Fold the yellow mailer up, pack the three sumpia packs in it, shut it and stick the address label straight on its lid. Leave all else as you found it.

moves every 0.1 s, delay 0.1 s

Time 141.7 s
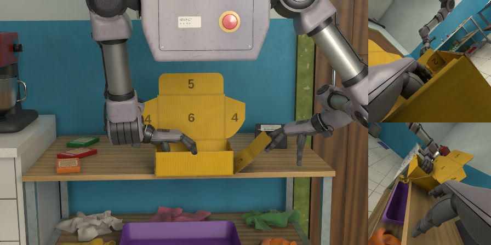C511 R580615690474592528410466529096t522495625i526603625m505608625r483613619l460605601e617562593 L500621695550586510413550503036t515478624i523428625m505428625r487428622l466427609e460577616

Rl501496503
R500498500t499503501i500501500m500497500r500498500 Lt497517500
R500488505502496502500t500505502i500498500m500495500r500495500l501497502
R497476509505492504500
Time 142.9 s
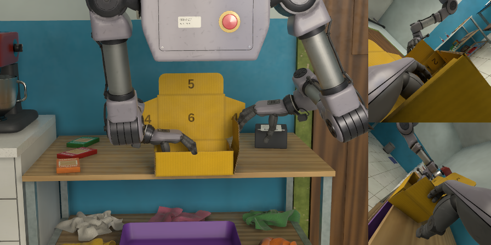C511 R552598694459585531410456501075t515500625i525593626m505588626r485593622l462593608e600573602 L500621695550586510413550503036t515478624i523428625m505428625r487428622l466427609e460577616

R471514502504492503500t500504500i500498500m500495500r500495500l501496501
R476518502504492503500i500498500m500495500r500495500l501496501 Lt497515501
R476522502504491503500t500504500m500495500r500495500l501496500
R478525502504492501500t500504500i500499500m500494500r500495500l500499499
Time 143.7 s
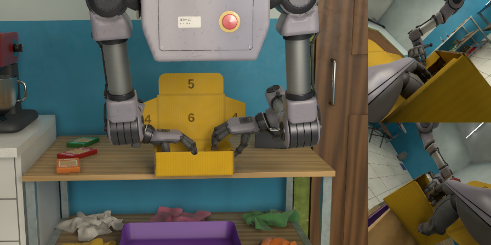C511 R532613697455582535411460479058t515509625i524587626m505576626r486581622l465580611e572579609 L500621695550586510413550503036t515478624i523428625m505428625r487428622l466427609e460577616

R500510501507505489500t500504500r500495500l498508498 Lt498514502
R500507500507505491500t500504500i500503499m500500501r500495500
R500506500507504492500t500505499i500503499m500500501r500495500
R501506501506504493500r500495500 Lt498515501
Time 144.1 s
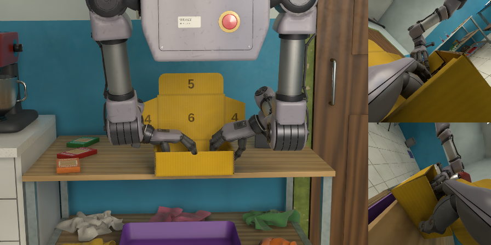C511 R532618698471584546404476483057t515513625i524590626m505580625r487574622l464586610e564579604 L499621695550586510413550503035t515477624i523428625m505428625r487428622l466427609e460577616

R501505501505503495500t500504500r500495500
R502503500504503497500t500504500m500499499r500495500 Lt498516500
R502503500504502497500r500500499
R503503500504502497500t500503500r500501500
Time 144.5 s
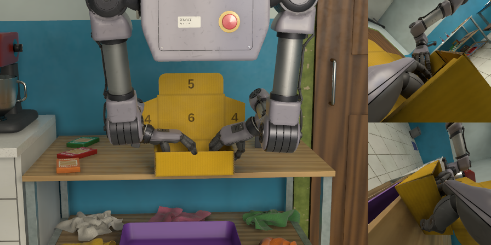C511 R532619699479582554402484486053t515519624i525593625m505581626r487570622l463588609e559579600 L499621695550586510413550503035t515477625i523428625m505428625r487428622l466427609e460577616

R503502500502502498500t500503500
R503502500501502498500m500500501 Lt497516501
R503501501t500502500
R504501501t500502500
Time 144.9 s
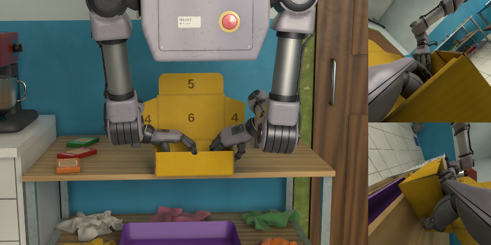C511 R534620699484580557401489488050t515522624i525593625m505582625r487572622l463588609e557579598 L500621695550586510413550503035t515478624i523428625m505428625r487428622l466427609e460577616

R504501501m500499499
R504501500500500499500t500502500m500499499
R504500500r500498499 Lt498516501
R504500501
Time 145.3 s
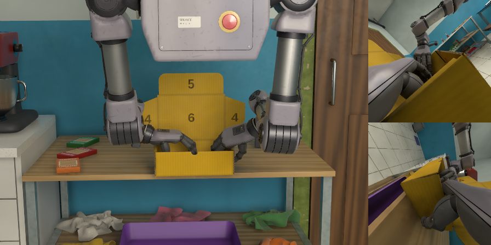C511 R535620699484580558401490488049t515524624i525593625m505582625r487574622l463588609e558579598 L500621695550586510413550503035t515478624i523428625m505428625r487428622l466427609e460577616

R504500501500501500500t500501500m500499500r500498499
Rm500499500r500499500 Lt498517501
R502500500t499501500
R502499500m500499500r500499500
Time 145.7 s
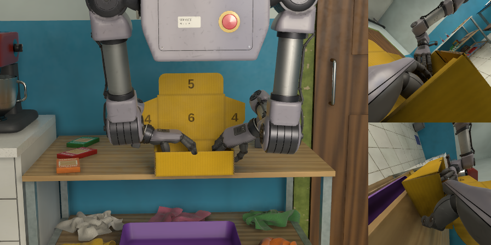C511 R536620699485580558401490488048t516525624i525593625m505583625r487576622l463588609e559580597 L500621695550586510413550503035t515478624i523428625m505428625r487428622l466427609e460577616

R503499500t500501500m500499500
hold
R502500500t500501500m500499499r500498499
R502499500r500498499
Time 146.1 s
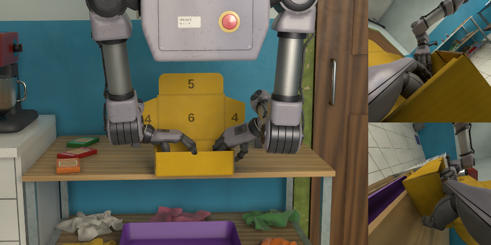C511 R537620699485580558401490489047t515526624i525593625m505585626r487577622l463588609e560580597 L500621695550586510413550503035t515478624i523428625m505428625r487428622l466427609e460577616

Rm500500499r500498499
R502499500t500501500r500499500
Rt500498500r500499500
Rt501506498i499493500m500497500r500505500
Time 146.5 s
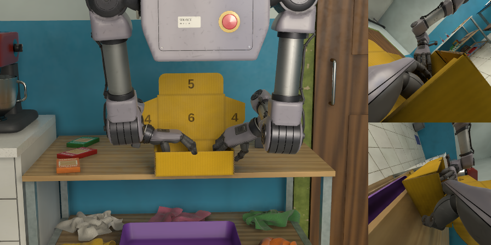C511 R537620699485580558401490489047t515527624i525593625m505586625r486578622l463588609e560580597 L500621695550586510413550503035t515478624i523428625m505428625r487428622l466427609e460577616

Rt502520493i499485500m500492499l500499500
Rt504534486i498477500m500488499l500498501
Rt504531485i498478499m500489498r500499500 Lt497517500
Rt503525487i498480497m500489498r500494499
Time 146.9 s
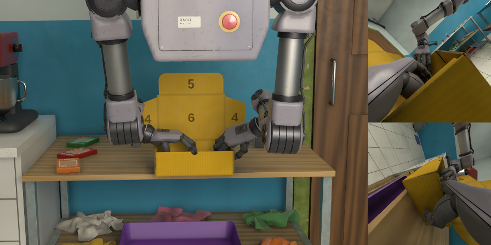C511 R537620699485580558401490489024t516542619i524583625m505580624r486583622l464586610e560580597 L500621695550586510413550503035t515478624i523428625m505428625r487428622l466427609e460577616

R499499499t503524488i499480496m500489498
Rm500489498r500494499
Rt504525486i499480496m500489498r500495500 Lt497515501
Rt504526485m500489498r500495500
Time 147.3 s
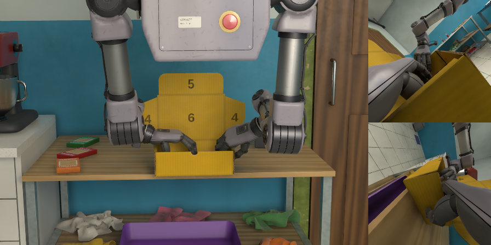C511 R538620699485580558401490489018t516545620i523579625m505576624r487577621l464586610e561580597 L500621695550586510413550503036t515479624i523428625m505428625r487428622l466427609e460577616

Ri499480496m500489498r500495500
Rt504527485m500489498r500495500
Lt498514501
Rt505527484m500491498r500496499
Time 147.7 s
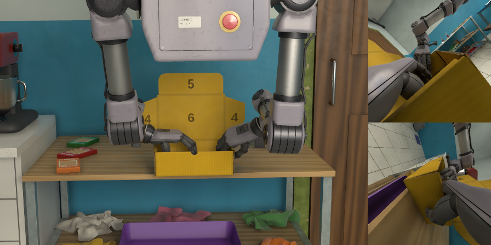C511 R538620699486580558401490489011t516547619i523574625m505572624r487571621l464586610e561580597 L500621695550586510413550503037t515479624i523428625m505428625r487428622l466427609e460577616

Rt505527484i499486496m500491498r500495499 Lt498513501
Rt505527484
Rt505527484m500492498 Lt498512501
Rt505528483r500496500
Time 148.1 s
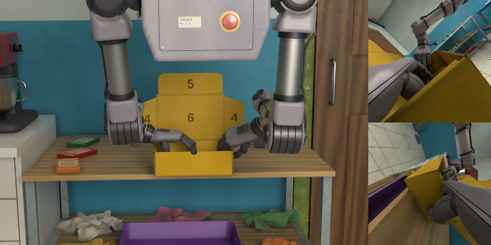C511 R538620699486580558401491489004t516549619i522568624m505568624r487569621l464586610e561580597 L500621695550586510413550503037t515480624i523428625m505428625r487428622l466427609e460577616

Lt498511501
R496498499
Rr500495499
R496497500r500494498 Lt498510501
Ri500490498
R496497499
R496497499r500495499 Lt499510502
Lt499509502
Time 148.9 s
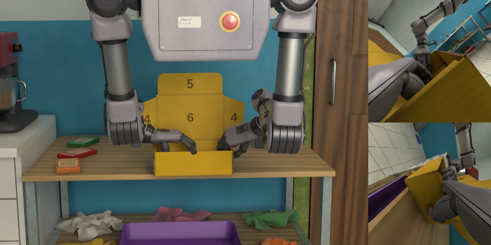C511 R538620699487581558401491489003t515549620i522568624m505568624r487568621l464586610e561580598 L499621695550586510413550503037t515479624i523428625m505428625r487428622l466427609e460577616

Rt506528481i500490497
Ri500490497
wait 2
R495503499i500491497 Lt499510500
R494508499
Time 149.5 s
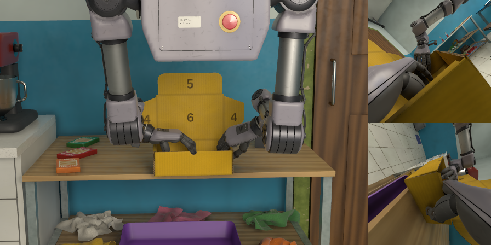C511 R538620699487580558401491489003t516549620i522568624m505568624r487568621l464586610e561580598 L499621695549586510413549503036t515479625i523428625m505428625r487428622l466427609e460577616

R495509498
R495511498t505527483i499486496m500491497
R495513499 Lt499508501
R495515498
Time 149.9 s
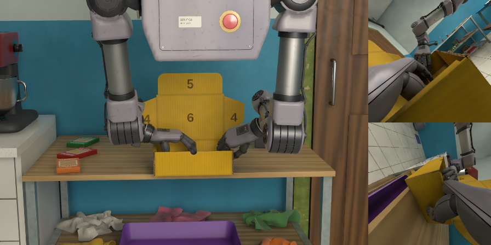C511 R538620700486580558401491489003t515550620i522568624m505568624r487568621l464586610e561579597 L499621695549586510413549503037t515480624i523428625m505428625r487428622l466427609e460577616

R495516498 Lt499507501
R495517499
hold
Lt499507501
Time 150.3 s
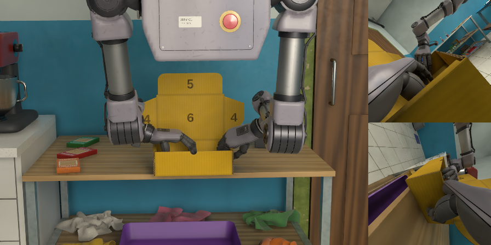C511 R538621700486580558401490490003t513550619i522567624m505568624r487568621l464586610e561579597 L499621695549586510413549503037t515480624i523428625m505428625r487428622l466427609e460577616

hold
Lt499506501
R495515499 L500505498
R498508499 L500502498500500499500
R500500501500500500500 L499499500
R500499511 L499498511500501500500
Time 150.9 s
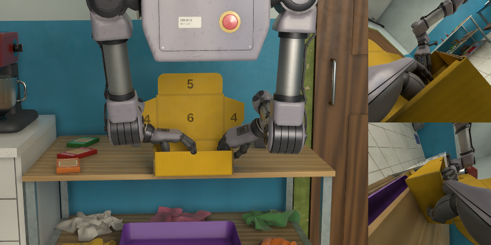C511 R538621699486581558401490490003t514550619i522568624m505568624r487569622l464586610e561580597 L499620695549586511413549503037t515480625i523428625m505428625r487428622l466427609e460577616

R499500523 L498499523t499505500
R500500531501500500500 L499499531
R500500530500501500500 L499500531500501500500t499502500
R499500527 L499500528t499500500
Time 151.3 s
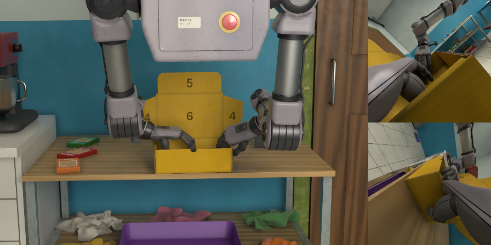C511 R538620709487580558401491490003t514550620i522568624m505569625r487570622l464586610e561580605 L499620705549586510413549504041t514483625i523428625m505428625r487428622l466427609e459574625

R499500525500501501500 L499500526500501500500t500498500
R499500516 L499500516t500497500
L500500505t501496500
hold
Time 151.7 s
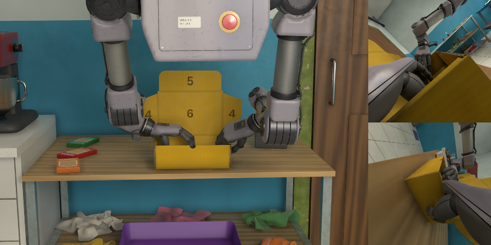C511 R538620718487580558401490492003t514550620i522568624m505569625r487569622l464586610e562578615 L499620714549586509413549505039t514481625i523428625m505428625r487428622l466427609e458568637

Rt506525484
hold
hold
R499501500 L500501500
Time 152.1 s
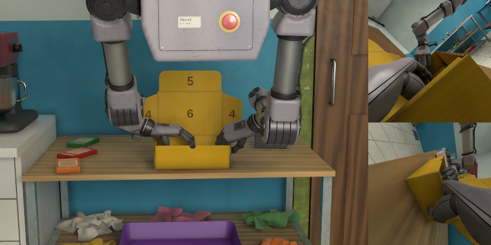C511 R538620717487580558401490492003t514550620i522568624m505569625r487569622l464586610e562578615 L499620714549587509413549505036t515479625i523428625m505428625r487428622l466427609e458568637

L501501501
hold
hold
hold
Rt504519489i499489497m500492497r500495499 L501481500
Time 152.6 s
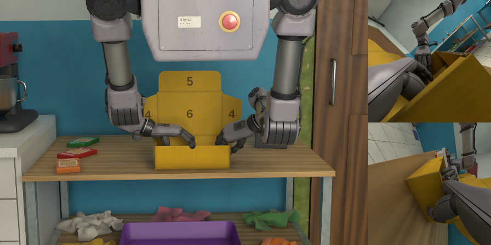C511 R538620717487580558401490492003t514550620i522568624m505569625r487569622l464586610e561578615 L499620714549587509413549505036t515479625i523428625m505428625r487428622l466427609e458568638

Rt501507497i500496499m500497499r500498500 L500462499500499500500
Rt500499500i500501500m500501500r500501500 L489457498500497501500
R499500500l500501500 L475462496500496503500
Ri500501500m500501500r500501500l500502500 L464469495499495505500
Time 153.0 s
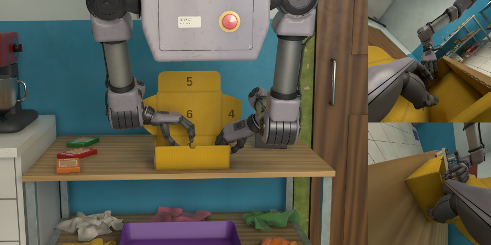C511 R538620717487580558401490492005t514549620i522569624m505570625r487571622l464586610e561578615 L498607714548587510413548503036t515479625i523428625m505428625r487428622l466427609e458570633

R499497500t500500499i500501500 L458477494498493507500
R496481500494497503500t500498500i500503500m500503500r500503500l499503499 L455484493497492509500
R493465500488494506500t500487502i501508500m500506500r499506499l499506498 L454489492497491510500
R497458500485495507500t501473503i501514500m500510500r499509499l498509497 L453490494498491510500
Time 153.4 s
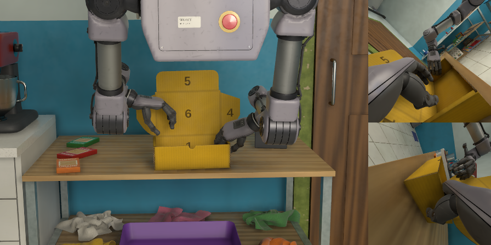C511 R537617717484582555401488490010t513546620i523571625m505571625r487572622l463588609e562578616 L480596711538592513408539494036t515479625i523428625m505428625r487428622l466427609e447573628

R505462494483498508500t501470503i501514500m500511500r499510500l498509496 L458490494498492509500
R516466486485502509500t501476502i501512500m500512500r499510500l498508496 L474494495498495506500
R527471479487506511500t501484501i501510501m500511500r499510500l498507496 L492499498
R535479472490510511500t500487501i501510501m500511501r499510500
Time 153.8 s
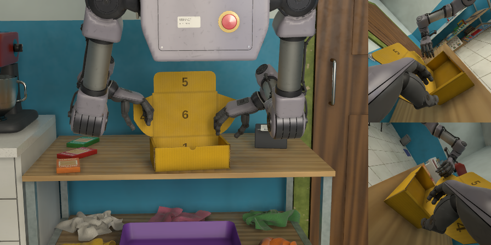C511 R537602715474589537404476490049t514520624i524585625m505582625r486582622l462596606e570576623 L463593709525596514405527482036t515479625i523428625m505428625r487428622l466427609e435572624

R539482468492512512500t500488500i501510500m500511500r499511500
R538484467493512512500t500488500i501507500m500511500r499511500 L500500499
R539483467492512512500t500488500i501506500m500511500r499511500
R539483467493511512500t500488499i501506499m500508500r499509500
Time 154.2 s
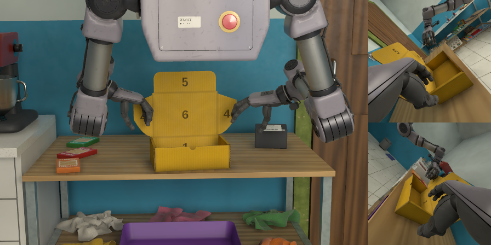C511 R554592700463588529410458512082t515502624i525600625m505598625r485597622l461599605e599572607 L462593709524596514405526482036t515479625i523428625m505428625r487428622l466427609e435572624

R537484469494511511500
R530487474494509509500
R523491480495507508500
R518493484496506507500r500499500
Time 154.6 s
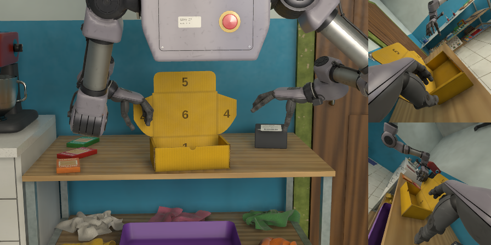C511 R567585688455585527419448528096t515491624i526606624m505606625r484606622l461599605e634546593 L462593709524596514405526482036t515479625i523428625m505428625r487428622l466427609e435572624

R518493485497506505500r500498500
R514494490498504503500m500499500
R506497496498502502500i500499500m500498500
hold
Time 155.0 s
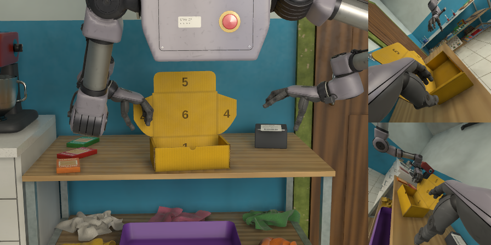C511 R576582681450582528427443538096t515490623i526606624m505606625r484604622l461599605e648520595 L463593709524596514405526482036t515479625i523428625m505428625r487428622l466427609e435572624

Ri500499501
hold
hold
R500500500 L477503486500500501500t500502500i500498500m500498500r500498500l500498500
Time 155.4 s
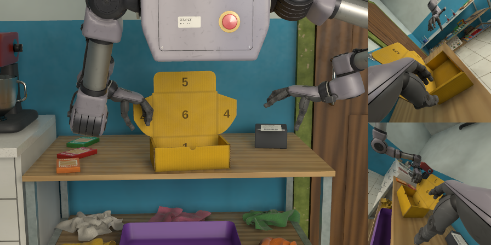C511 R575582681450582527428443539096t515490623i526605625m505604625r484604622l461599605e648519596 L462593709524596514405526482036t515479625i523428625m505428625r487428622l466427609e435572624

L454506472500501503500t500505500i500495500m500495500r500495500l499495500
L442507473499503504500t500508500i501492500m500492500r499492500l498492500
L445505489499504505500t500510500i501490500m500490500r499490500l498490500
L454503518499504507500t500511500i501489500m500489500r499489500l498490500
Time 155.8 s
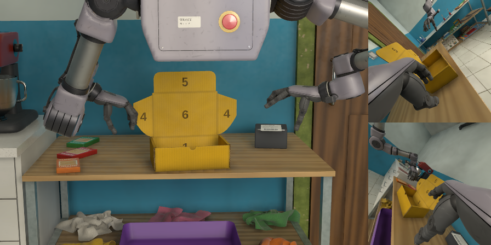C511 R575582680449582527428443539096t515490623i526603625m505604625r484604622l461599605e648519596 L449594701521597513404523483042t515482625i523424625m505424625r487424622l466424609e417569615

L464501538498504507500t500512500i501489500m500489500r499489500
L480499531498503505500t500512500i501489500m500489500r499489500l499494499
L494499512t500512500i501489500m500489500r499489500l498491497
Lt500511499i501490500m500489500r499489500
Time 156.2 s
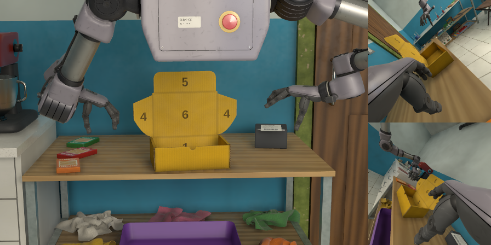C511 R575581681449582527428443539096t515490623i526603625m505604625r484604622l461599605e648519595 L430595711513599510402514489073t515497625i525409626m505409625r485409622l463411609e414562628

Li501493500m500492500l498492497
Ll499494497
B502501498
B509506492
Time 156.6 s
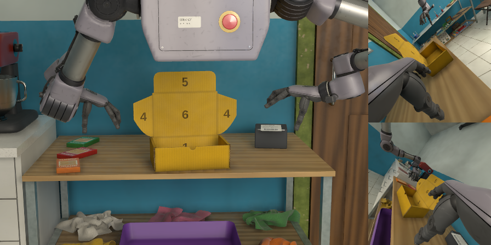C511 R575582681449582527428443539096t515490623i526603625m505604625r484604622l461599605e648519596 L430595711512599510402513489095t514508624i526398626m505398625r484398622l461402606e415562629

B519512484
Rl500502499 B530518475
B539523467
Rl500501499 B547527460
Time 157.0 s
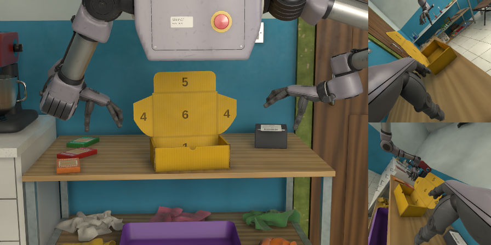C511 R575582685451582529430443543096t515490623i526603625m505604625r484604622l461600604e644519597 L431596721512599509401513493095t514508624i526398626m505398625r484398622l461401604e412562641

B551529456
B554531454
B555532454
B553531455
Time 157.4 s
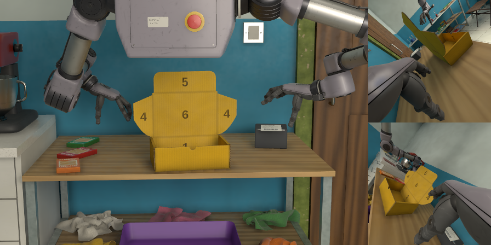C511 R575582697455582535436443551096t515490623i526603625m505604625r484604622l461598605e631519601 L437596753514599507401513506095t514508624i526398626m505398625r484398622l461401604e407562675

B549528458
B544525462
B535520470
B526515477
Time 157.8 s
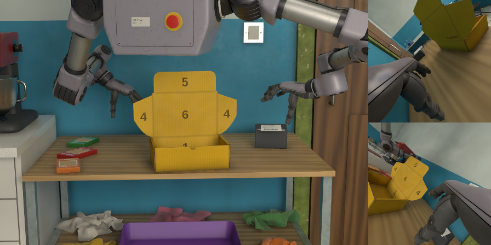C511 R576581711460582541443443559096t515490623i526603625m505604625r484604622l461597606e620519607 L446595783514599506403513519095t514508624i526398626m505398625r484398622l461401604e407562710

B516510485
hold
hold
hold
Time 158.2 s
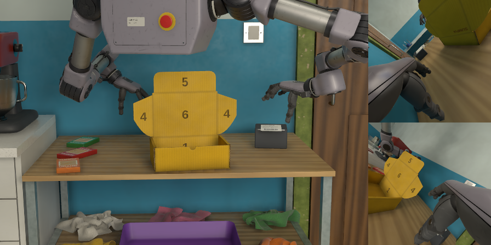C511 R577581715462582543446443562096t515490623i526603625m505604625r484604622l461597606e615519610 L451595794515599505404513524095t514508624i526398626m505398625r484398622l461401604e408562722

hold
hold
hold
hold
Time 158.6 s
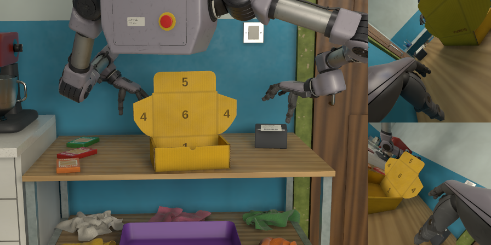C511 R577582714462582543446443562096t515490623i526603625m505604625r484604622l461598606e616519609 L451595793515599505404513524095t514508624i526398626m505398625r484398622l461401604e408562721

hold
L476501499500501502500
L452502497501502504500
L441503496501503504500
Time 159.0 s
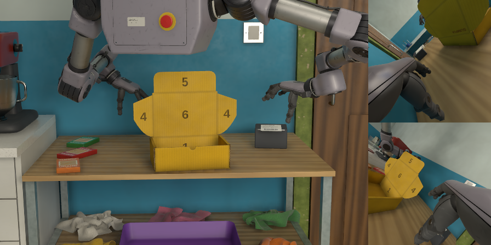C511 R577581714462582543446443562096t515490623i526603625m505604625r484604622l461598605e616519609 L447596793514599505404512524095t514508624i526398626m505398625r484398622l461401604e405561721

L443503496500503504500
L445503497500503504500
L444503497501503505500
L443503496501503505500
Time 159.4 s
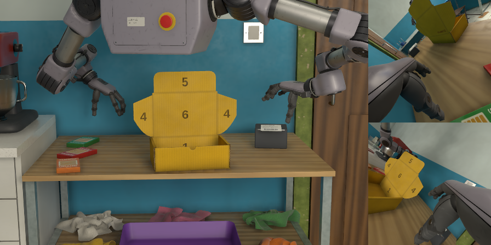C511 R577581714462582543446443562096t515490623i526603625m505604625r484604622l461598605e616519609 L422597792508600506404506528095t514508624i526398626m505398625r484398622l461401604e389553720

L447502496501502504500
L469501498500501503500
L490501500
hold
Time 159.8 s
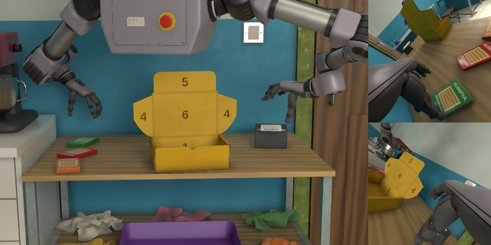C511 R577582714462582543446443562096t515490623i526603625m505604625r484604622l461598605e616519609 L401598791503600507405501531095t514508624i526398626m505398625r484398622l461401604e380546719

L501500500
L500502500t501499501m500502500r500501500l500498499
L499518500500501500500t501497501m500501500l500501501
L499534500t500492501i500501500m500501500
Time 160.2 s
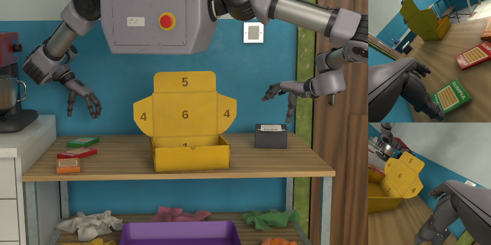C511 R577582714462582543446443562096t515490623i526603625m505604625r484604622l461598605e616519609 L401598791502600506405500532095t515508624i526398626m505398625r484398622l461400604e381546719

L499540500t500499500i500499500m500501500l500499500
L498536500t500501500i500500499l500501500
L499529500t500504499i500501500
L500524500
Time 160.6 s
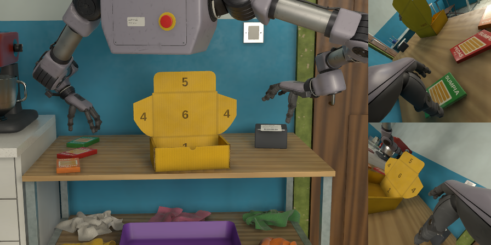C511 R577582714462582543446443562096t515490623i526603625m505604625r484604622l461598605e616519609 L400612791503600506405500532090t515504625i526398626m505399625r484399622l461400604e389551722

L500520500
L500518500
L500511500
hold
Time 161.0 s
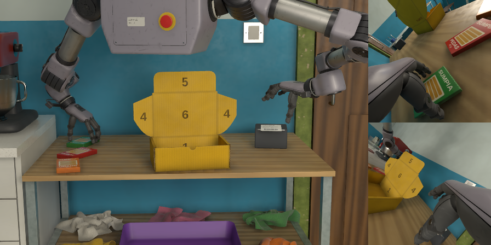C511 R577582714462582543446443562096t515490623i526603625m505604625r484604622l461599605e616519609 L400622791502600506405500532092t515506624i525400626m505400625r484399622l462405607e394553724

hold
hold
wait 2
L499499500
hold
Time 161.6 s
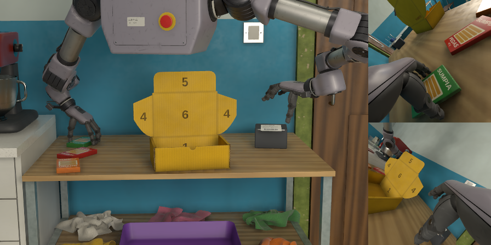C511 R577582714462582543446443562096t515490623i526603625m505604625r484604622l461599605e616519609 L400624791502600506405500532092t515507624i525400626m505400625r484399622l462405607e395553725

hold
hold
Lt500495500i500503500m500503500r500502500l501505502
Lt500494500i500504500m500505500r500504500l501506502
Lt500494500i500504500m500505500l501506502
